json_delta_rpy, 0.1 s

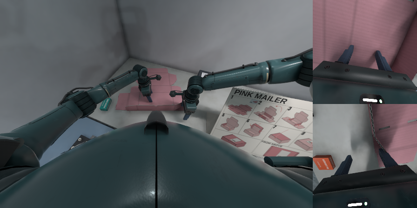R 398 -159 52, 0 0 -100, 100 0 0, 80. L 535 39 16, 0 -22 -98, -100 -1 0, 64. Base. Head 0 56. Camera 97 0 568, 56 0 -83, 0 -100 0

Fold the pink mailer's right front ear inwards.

{"right": {"position": {"x": 8.5, "y": 7.9, "z": 0.0}}}
